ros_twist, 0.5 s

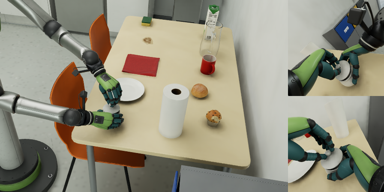R 691 -79 45, 8 82 -56, 99 -11 -1, 79, tips 16 1 125, 21 93 126, 3 97 125, -13 92 121, -27 93 108. L 690 -74 110, 26 -17 -95, -77 56 -31, 12, tips 15 -33 124, 21 -62 126, 4 -57 125, -12 -54 122, -28 -56 109. Camera 982 -1077 1024, -11 76 -64, 98 19 6

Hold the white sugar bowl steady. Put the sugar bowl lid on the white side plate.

right_twist: {linear: {x: 0.000, y: 0.000, z: 0.000}, angular: {x: 0.00, y: 0.00, z: 0.00}}
right_gripper: {position: 0.064}
right_thumb: {thumb_x: 0.000, thumb_y: 0.000, thumb_z: 0.000}
right_index: {index_x: 0.000, index_y: 0.000, index_z: 0.000}
right_middle: {middle_x: 0.000, middle_y: 0.000, middle_z: 0.000}
right_ring: {ring_x: 0.001, ring_y: -0.003, ring_z: 0.000}
right_little: {little_x: 0.000, little_y: 0.000, little_z: 0.000}
left_twist: {linear: {x: 0.002, y: 0.029, z: 0.041}, angular: {x: 0.00, y: 0.00, z: 0.00}}
left_gripper: {position: 0.000}
left_thumb: {thumb_x: -0.001, thumb_y: -0.007, thumb_z: -0.002}
left_index: {index_x: -0.001, index_y: 0.005, index_z: -0.001}
left_middle: {middle_x: 0.001, middle_y: 0.002, middle_z: -0.001}
left_ring: {ring_x: 0.000, ring_y: 0.000, ring_z: 0.000}
left_little: {little_x: 0.000, little_y: 0.000, little_z: 0.000}
